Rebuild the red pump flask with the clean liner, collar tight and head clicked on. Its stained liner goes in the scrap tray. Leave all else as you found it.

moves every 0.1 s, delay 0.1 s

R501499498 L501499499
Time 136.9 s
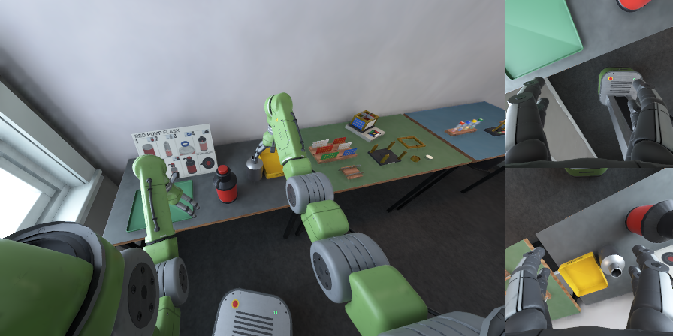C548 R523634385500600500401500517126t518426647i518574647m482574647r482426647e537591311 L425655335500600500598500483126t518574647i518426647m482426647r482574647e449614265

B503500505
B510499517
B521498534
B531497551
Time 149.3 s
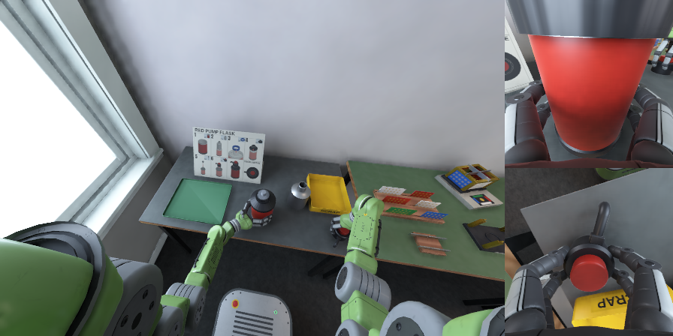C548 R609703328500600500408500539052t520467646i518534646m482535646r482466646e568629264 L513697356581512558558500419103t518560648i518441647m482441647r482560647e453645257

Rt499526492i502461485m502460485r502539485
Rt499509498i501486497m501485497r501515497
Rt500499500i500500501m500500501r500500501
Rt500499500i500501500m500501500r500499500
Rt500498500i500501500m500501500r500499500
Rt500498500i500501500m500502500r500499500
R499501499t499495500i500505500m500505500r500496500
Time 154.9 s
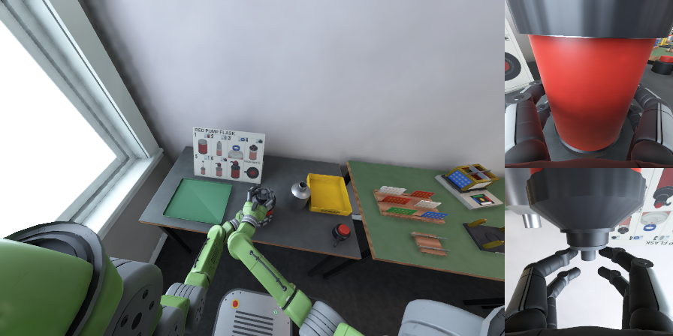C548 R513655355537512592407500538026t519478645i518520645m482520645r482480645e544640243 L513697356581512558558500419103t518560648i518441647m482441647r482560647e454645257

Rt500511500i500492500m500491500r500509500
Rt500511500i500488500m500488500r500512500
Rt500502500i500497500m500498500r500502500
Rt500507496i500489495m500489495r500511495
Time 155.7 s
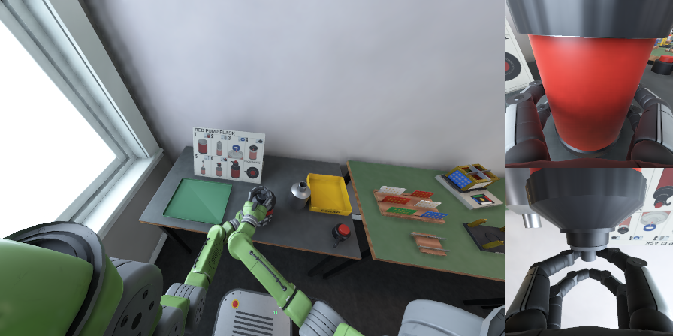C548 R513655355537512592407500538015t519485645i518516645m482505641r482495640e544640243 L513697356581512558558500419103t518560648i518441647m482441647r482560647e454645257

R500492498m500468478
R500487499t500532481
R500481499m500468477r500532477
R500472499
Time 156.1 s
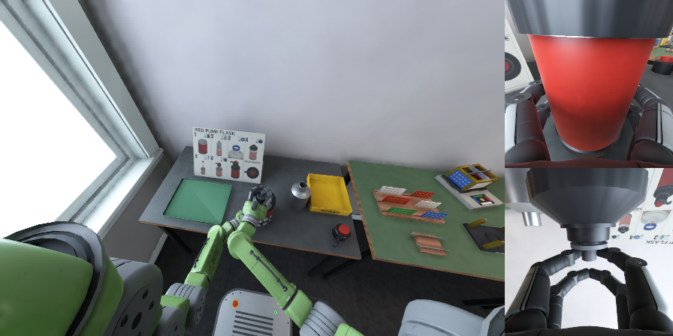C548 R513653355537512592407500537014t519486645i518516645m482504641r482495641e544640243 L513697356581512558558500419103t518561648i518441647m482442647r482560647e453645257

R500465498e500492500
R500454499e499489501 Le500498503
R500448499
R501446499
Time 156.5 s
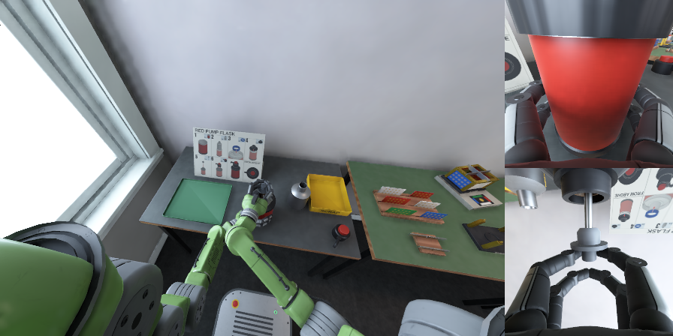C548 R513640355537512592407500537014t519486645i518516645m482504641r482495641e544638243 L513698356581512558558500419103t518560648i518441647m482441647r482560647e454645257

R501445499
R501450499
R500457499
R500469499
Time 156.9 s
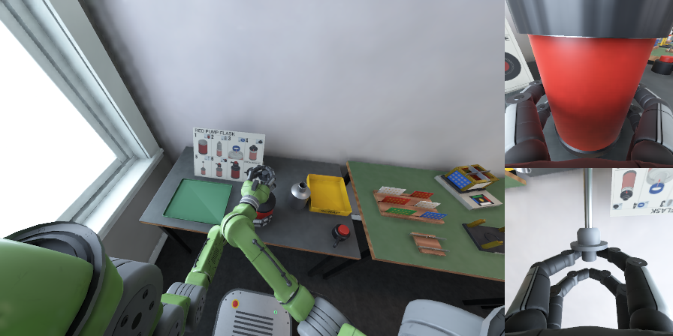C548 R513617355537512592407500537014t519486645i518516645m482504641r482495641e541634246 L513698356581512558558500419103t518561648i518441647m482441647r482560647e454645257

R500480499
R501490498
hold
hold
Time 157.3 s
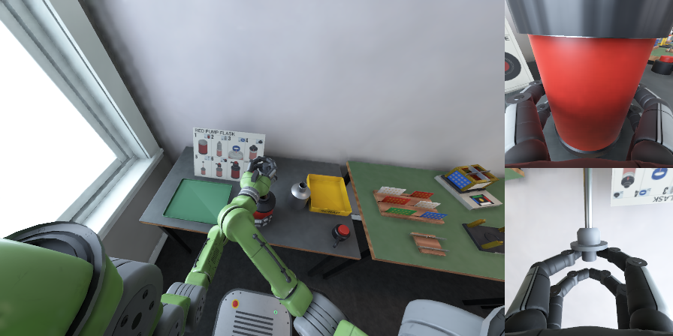C548 R513610355537512592407500537014t519486645i518516645m482504641r482495641e540632247 L513698356581512558558500419103t518561648i518441647m482441647r482560647e454645257

R500500499 Lt500461498i500562487
hold
hold
R503494497499500503500
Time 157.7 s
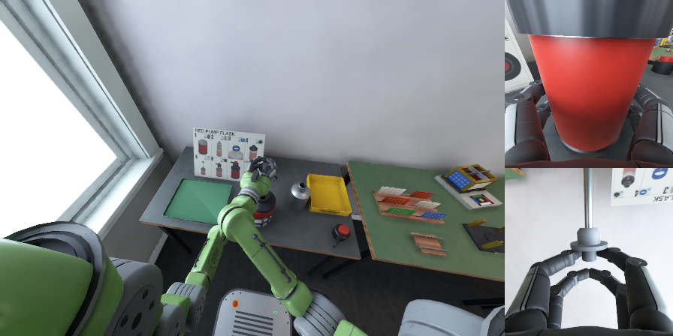C548 R513610355537512592407500538014t519486645i518516645m482504641r482495641e540633247 L513698356581512558558500419103t518561648i518441647m482442647r482560647e454645257

R507491496497501506500
R514495493495501508500
R520506490493502510500
R526520487490503515500
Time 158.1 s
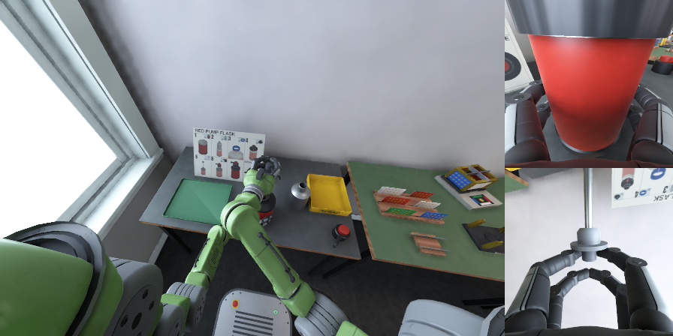C548 R517608353537520591408494539014t519486645i518516645m482504641r482495641e540632247 L513698356581512558558500419103t518561648i518441647m482442647r482560647e454645257

R529533485487504519500
R529542485485506521500
R528547487484508522500
R526549488484509521500e510499491 Le500501500
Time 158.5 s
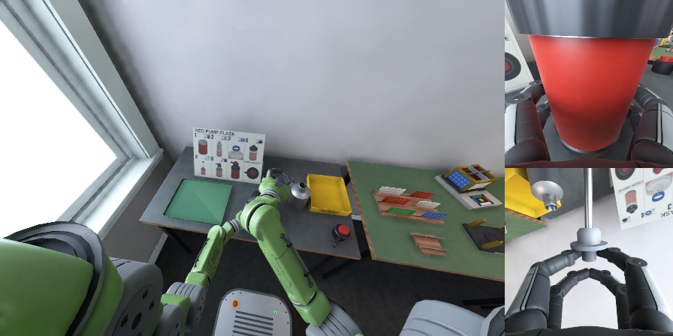C548 R528623348534545583415478547014t519486645i518516645m482504641r482495641e546632242 L513698356581512558558500419103t518561648i518441647m482442647r482560647e453645257

R524550489483510520500
R523550489483511520500
R522551490483512520500
R521552490483513519500
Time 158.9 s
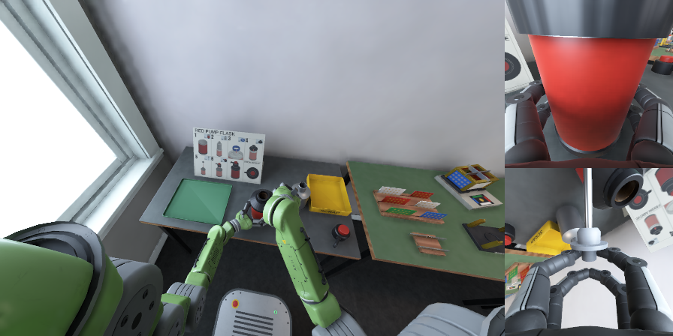C548 R539648343526574562433467567014t519486645i518516645m482504641r482495641e549633239 L513698356581512558558500419103t518561648i518441647m482442647r482560647e453646257

R520553491482513517500
R519553492481514516500
R518553493481515515500
R516554494481516514500
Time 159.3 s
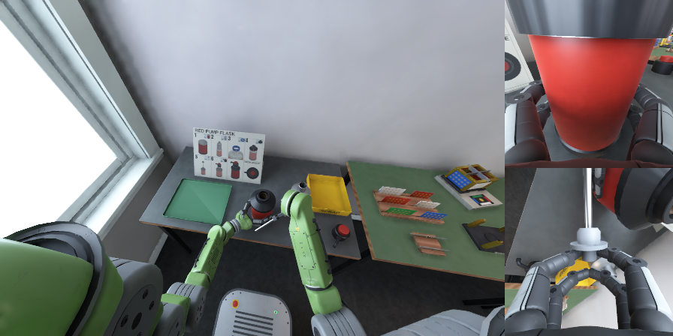C548 R546670339516592536456474586014t519486645i518516645m482504641r482495641e549635244 L513698356581512558558500419103t518561648i518441647m482442647r482560647e453645257

R514555494481516513500
R511555496481516511500
R509554497482515510500
R505545498486511507500
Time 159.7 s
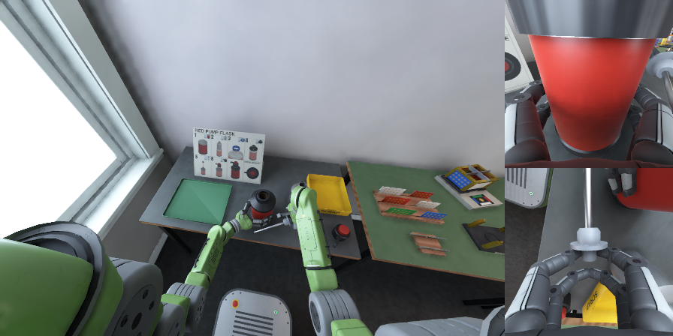C548 R551694337505600507480494598014t519486645i518516645m482504641r482495641e550636255 L513698356581512558558500419103t518561648i518441647m482442647r482560647e453645257

R502535499492506504500
R500523499t500531482i501455469
R500514498
R500506499
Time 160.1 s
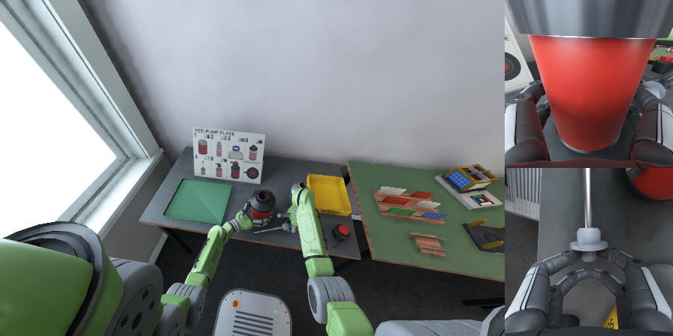C548 R551705336501600500485500599014t519486645i518516645m482504641r482495641e550637259 L513698356581512558558500419103t518561648i518441647m482442647r482560647e453645257

R500502499
R500502499500500500500
hold
Rt500524488i501464480m500475484r500526484
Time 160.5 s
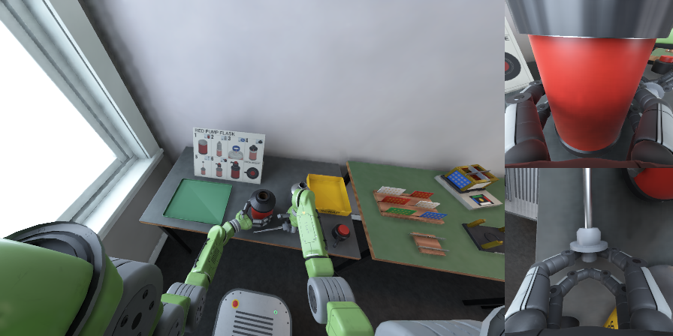C548 R551705337501600500485500599014t519486645i518516645m482504641r482495641e550637260 L513698356581512558558500419103t518561648i518441647m482442647r482560647e453646257

Rt500509497i500486495m500490496r500510496
Rt500499500i500500501m500500501r500500501
Rt500499500i500501500m500501500r500499500
Rt500499500i500502500m500501499r500499499
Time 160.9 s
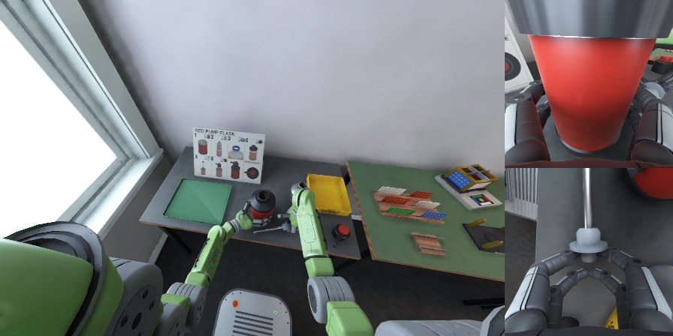C548 R551706336501600500485500599017t519484645i518517646m482506643r482493643e550637260 L513698356581512558558500419103t518561648i518441647m482442647r482560647e453645257

Rt500498500m500501499r500499499
Rt500494500i500506500m500508501r500492501
Rt500487501i500512501m500518503r500482503
Rt500482501i500517501m500525504r500476504
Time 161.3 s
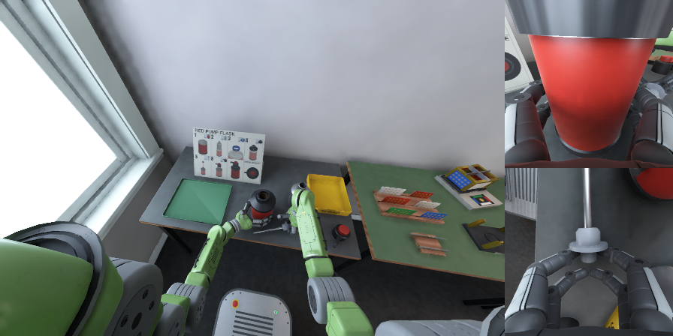C548 R551706336501600500485500599029t519478645i518522646m482513643r482486643e550637259 L513698356581512558558500419103t518561648i518441647m482442647r482560647e453645257

R500496499t500480501i500520501m500527503r500474503
R500491499t500480500i500520500m500525502r500475502
R500476499500501500500t500481500i500520500m500523501r500477501
R500460499500502500500t500481500i500520500m500521500r500478500
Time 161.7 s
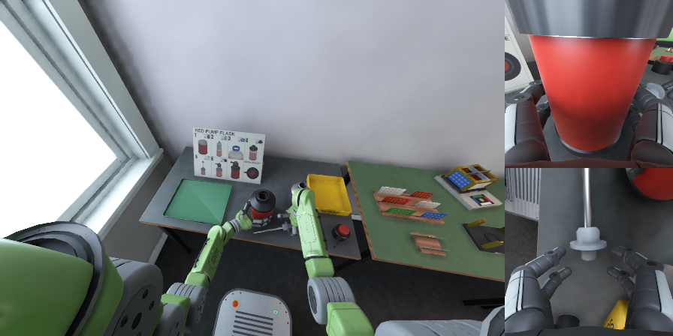C548 R551702336501600500486500599076t519453646i518545647m482544647r482456647e550637259 L513698356581512558558500419103t518561648i518441647m482442647r482560647e453645257

R497449501500505500500t500483501i500520500m500520500r500480500e499485504 Le500501501
R494445502500508500500t500483500i500519499m500519499r500481499e498481508 Le500502500
R488444505499509500500t500487500m500515500r500485500
R483446507499509500500i500508500
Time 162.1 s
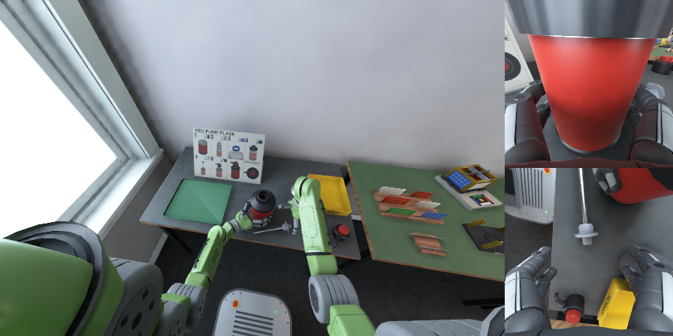C548 R550683337501600501494499600116t519434647i518566647m482565647r482435647e550632260 L513698356581512558558500419103t518561648i518441647m482442647r482560647e453646257

R477449511500509500500i500503500m500504500r500496500
R472453513500509501500
R465458517500509501500
R460464519499509500500e485471527 Le500501501
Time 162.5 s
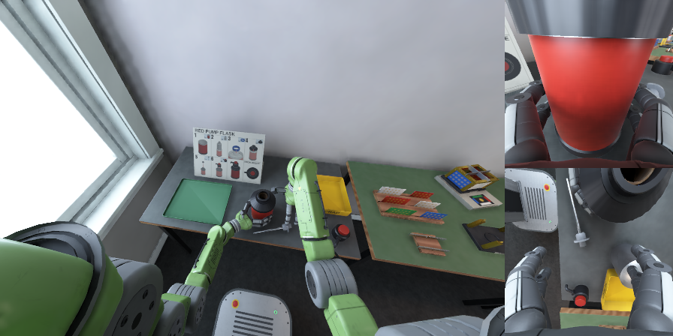C548 R540663342501600500506500600126t519428647i518571647m482571647r482429647e547624267 L513698356581512558558500419103t518561648i518441647m482442647r482560647e453646257

R456473520499509500500e482474529
R454481521500509501500e480482529
R457493519501508501500e481492525
R463501517501507501500
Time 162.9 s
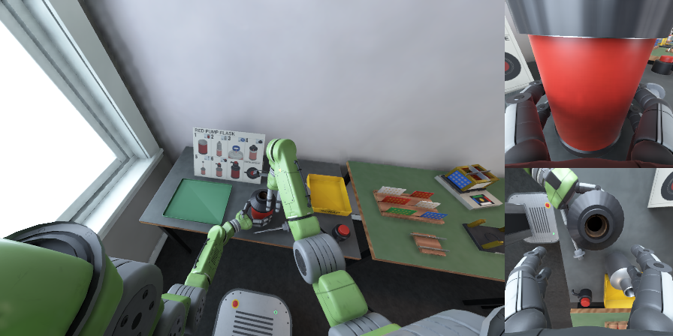C548 R520653352501600499520500598126t519428647i518571647m482571647r482429647e538612281 L513697356581512558558500419103t518561648i518441647m482442647r482560647e453646256

R476508510501505501500
R489510505501503501500
R497508500
R500503499
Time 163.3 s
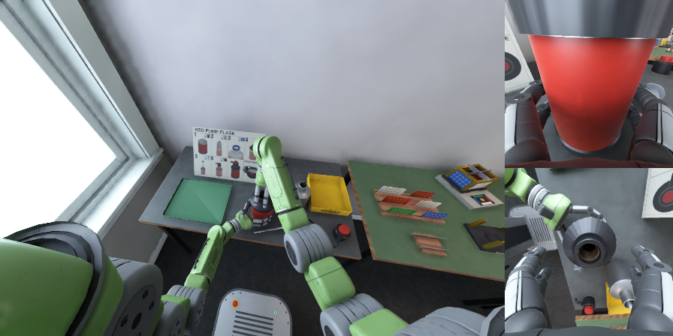C548 R513656355500600499525500597126t519428647i518571647m482571647r482429647e535614284 L513697355581512558558500419103t518561648i518441647m482442647r482560647e453646255

hold
hold
R501504499
R501509500
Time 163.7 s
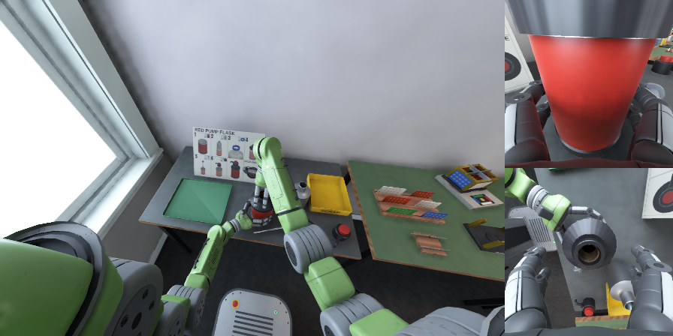C548 R513656355500600500525500597126t519428647i518571647m482571647r482429647e535614284 L513697356581512558558500419103t518561648i518441647m482442647r482560647e453646256

R501519500
R501526500
R500531498
R500529498
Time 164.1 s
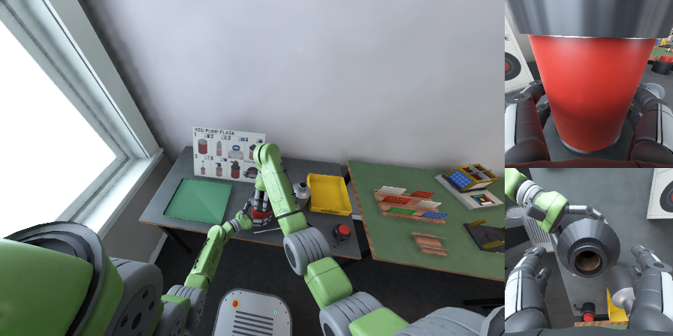C548 R513665356500600500525500597126t519428647i518571647m482571647r482429647e535618284 L513697356581512558558500419103t518561648i518441647m482442647r482560647e453646256

R500522498
R501514499
hold
R500502499
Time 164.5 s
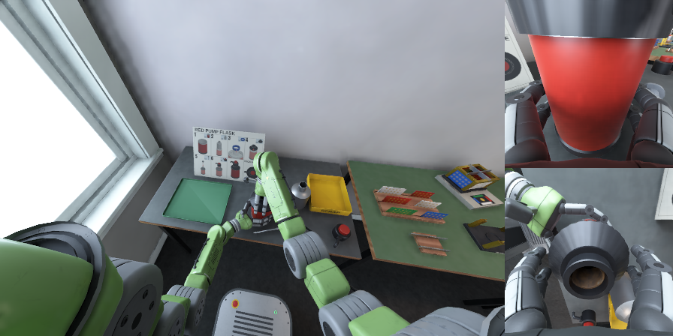C548 R513673355500600500525500597126t519428647i518571647m482571647r482429647e536622283 L513697356581512558558500419103t518561648i518441647m482442647r482560647e453646256

R500499499
hold
Rt500503500i500497500m500498500r500502500
Rt500509500i500492500m500492500r500508500
Rt500512500i500488500m500489500r500511500
Rt500510500i500489500m500489500r500511500
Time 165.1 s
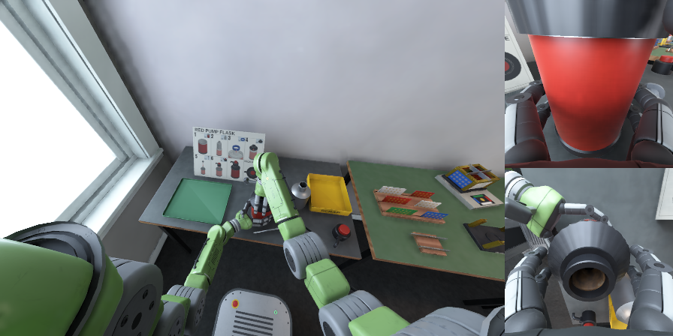C548 R513673355500600500525500597120t519432647i518568647m482568647r482432647e536623283 L513697356581512558558500419103t518561648i518441647m482442647r482560647e453646256

Rt500504500i500499500m500499500r500499500
Rt500510503i500477503m500478503r500522503
Rt500527503i500453500m500454500r500546500
Rt500541500i500435491m500436491r500564491
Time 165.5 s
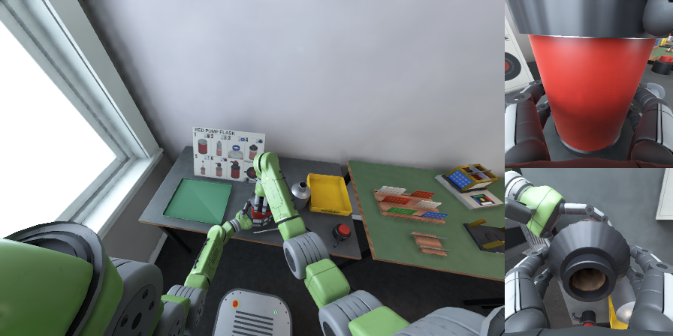C548 R513673355500600500525500597110t519437647i518564646m482563647r482436647e536623282 L513697355581512558558500419103t518561648i518441647m482442647r482560647e453646255

R500499499500499500500i500437491m500438491r500564491
R500499499500493500500m500439491
R500499498500485500500
R500499498500474500500
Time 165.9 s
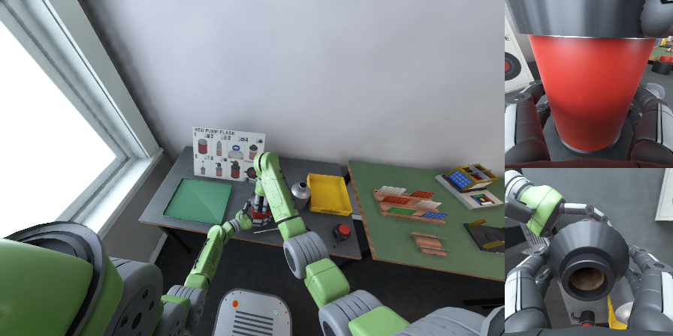C548 R513673356500600500522500598107t520438648i518561647m482561647r482437647e536622283 L513697355580512558559500419103t518561648i518441647m482442647r482560647e453646255

R500499499500464500500
R500499499500453500500
R501499499500447500500
R501499498501443500500
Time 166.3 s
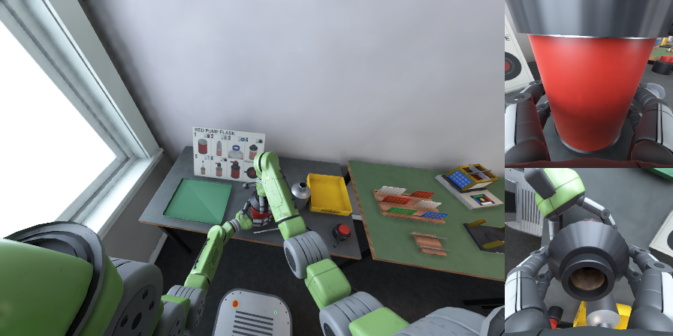C548 R513673356500600500475500597107t520438648i518561647m482561647r482437647e536621283 L513697356580512558559500419103t518561648i518441647m482442647r482560647e453646255

R501499499501442500500e500491499 Le500501502
R500499499501442499500
R501499499500443500500
R501499499500443500500
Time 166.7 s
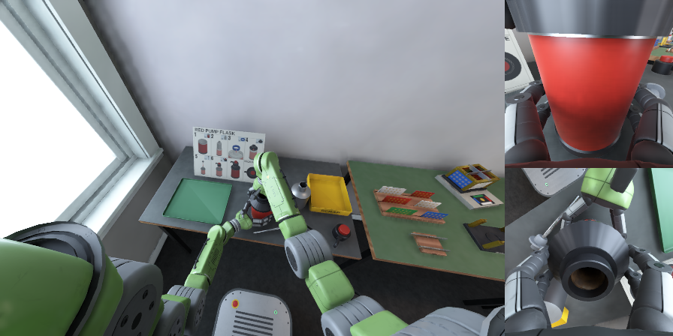C548 R513673356500600500413500549107t520438648i518561647m482561647r482437647e536618282 L513697356580512558559500419103t518561648i518441647m482442647r482560647e453646255

R501499499500442500500
R500499499501442500500
R500499499501443500500
R501499499500443500500
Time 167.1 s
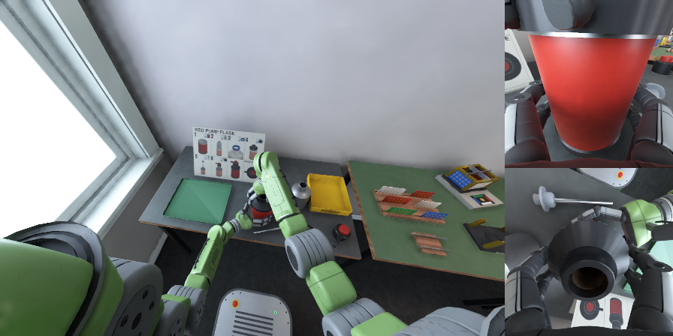C548 R513673355500600500405500470107t520438648i518561647m482561647r482437647e536615282 L513697356580512558559500419103t518560648i518441647m482442647r482560647e453646255

R501499499500443500500e500489501 Le500501501
R500499499500443501500
R500499499500443501500
R500499499500442500500
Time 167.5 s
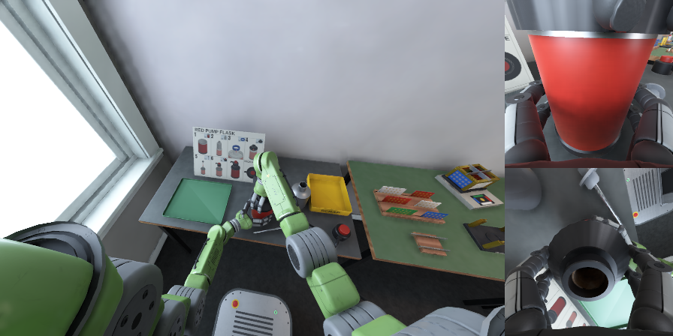C548 R513673355500600500455500411107t520438648i518561647m482561647r482437647e536612282 L513697356580512558559500419103t518560648i518441647m482441647r482560647e453646255

R500499499500443500500
R500499499500443501500
R500499499500443501500
R500499499500443500500e500489502 Le500500500
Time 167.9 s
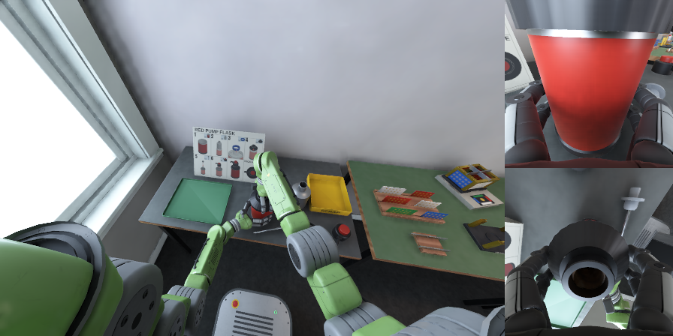C548 R513673355500600500534500406107t520438648i518561647m482561647r482437647e536609282 L513697356580512558559500419103t518560648i518441647m482441647r482560647e453646255

R500499499500443500500
R500499499500442500500e500495502
R500499499500442500500
R500499499500443500500e500501502
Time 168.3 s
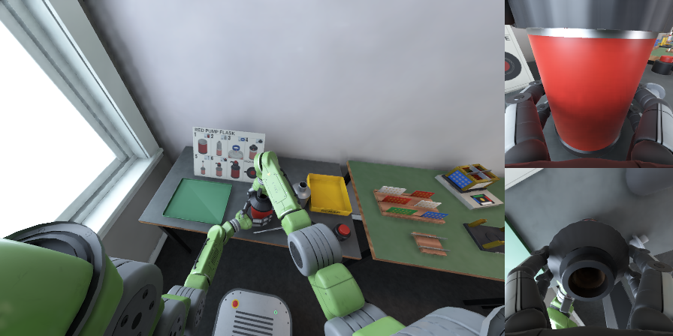C548 R513673356500600500592500460107t520438648i518561647m482561647r482437647e536606281 L513697356580512558558500419103t518560648i518441647m482441647r482560647e453647255

R500499499500444500500 Le500498502
R500499499500449500500e500499502
R500499499500456500500t498540498i501438490m501439491r501564490e499502502
R500499499500467500500 Le500500502
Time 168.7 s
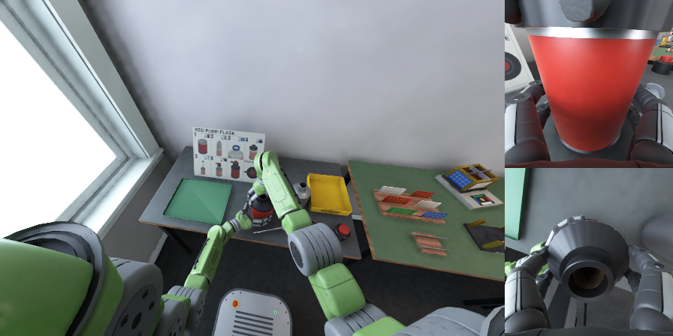C548 R513673356500600500594500535107t520438648i518561647m482561647r482437647e536605281 L513697355580512558559500419103t518560648i518441647m482441647r482560647e453647255

R500499499500478500500i501438491m501439491r501564491e499501502
R500499499500489500500t499540499i501438491m501439491r501564491
R500499499500496500500i501438491m501439491r501564491
Ri501438491m501439491r501564491
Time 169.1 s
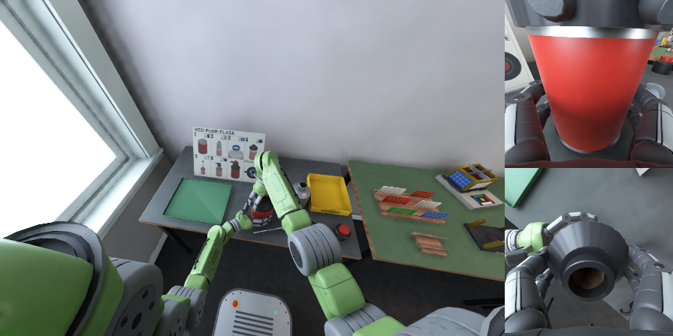C548 R513672356500600500576500565107t519438648i518561647m482561647r482437647e536606282 L513697356580512558559500419103t518560648i518441647m482441647r482560647e453647255

Ri501438491m501439491r501564491
Rt499529501i501452497m501453497r501550497
Rt500510501i500483502m500484502r500517502
R500499498500499500500t500499500i500501500m500501500r500499500
Rt500499500i500501500m500501500r500499500
Rt500498500i500501500m500501500r500498500
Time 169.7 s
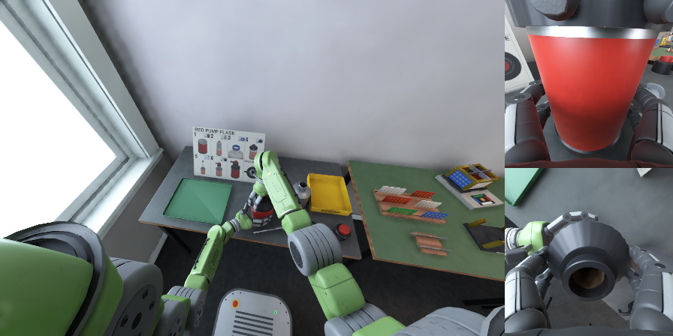C548 R513672355500600500575500566111t519437647i518564647m482563647r482436647e536606282 L513697355580512558558500419103t518560648i518441647m482442647r482560647e453647255

Rt500498501i500501501m500501501r500498501
Rt500494500i500504501m500505501r500494501
Rt500493499i500507500m500508500r500494500
R501500499500501500500t499495499i500505500m500506500r500497500
R501500499500507500500m500502499r500500499
R501499499500515500500
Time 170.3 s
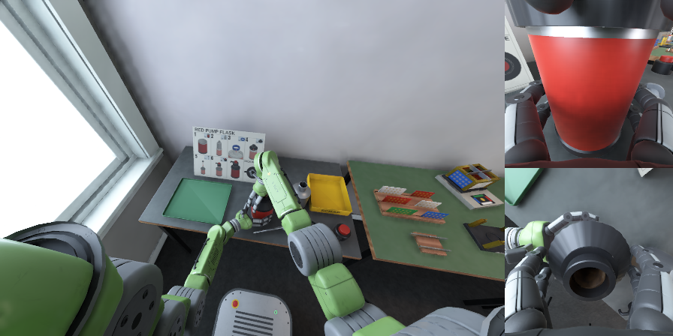C548 R513672355500600500575500566126t519429647i518571647m482572647r482429647e536605282 L513697356581512558558500419103t518560648i518441647m482442647r482560647e453647255

R500499499500526500500
R500500499500536500500t500501500r500499500
R500500499500546500500r500499500
R501499499500553500500
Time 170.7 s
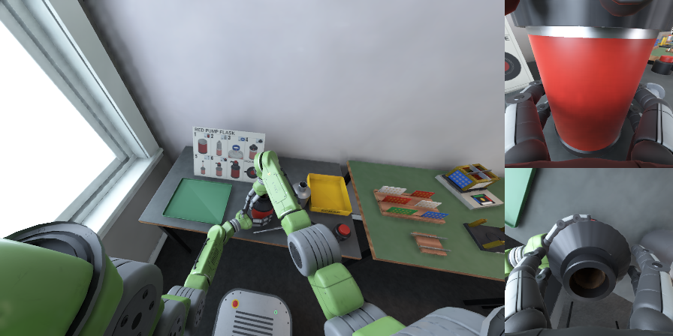C548 R513672355500600500593500537126t518428647i518571647m482571647r482430647e536607282 L513697356581512558558500419103t518560648i518441647m482442647r482560647e453647255

R501499499500557500500
R501499499500557500500
R500499499500557499500
R500499499500557500500
